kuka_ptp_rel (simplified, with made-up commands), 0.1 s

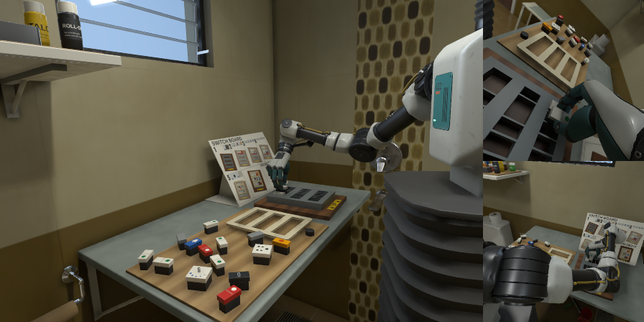R joints 31 45 71 80 -99 -76, 465 -445 79, 1 6 -100, 33 94 6, 18, tips 15 29 124, 23 62 126, 6 62 125, -10 42 56, -22 42 51. Torso joints 365. Base. Camera 308 667 393, 27 -94 -18, -96 -27 -4

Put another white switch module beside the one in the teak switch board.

PTP_REL {A1 0.00, A2 -0.27, A3 -0.47, A4 -0.32, A5 0.17, A6 -0.45}
GRIP(3.1)
